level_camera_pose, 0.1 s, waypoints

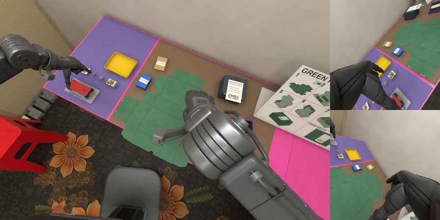R 68 375 119, 0 100 0, 9 0 100, 60, tips 13 -11 103, 13 87 104, 5 37 62, -8 34 56, -18 32 50. L -332 539 311, -8 98 -20, -62 -20 -76, 61, tips 13 11 103, 13 -89 104, 5 -37 62, -8 -34 56, -18 -32 50. Base. Camera 1556, 2 95 32, 100 -2 0
R517594280500600500509500600060t500500500i500500500m500500500r500500500l500500500 L417635328492598480438480424061t500500500i500500500m500500500r500500500l500500500 B500500500

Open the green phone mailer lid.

Ri501502500 L406652324491599487431485430061i501500500l499500499
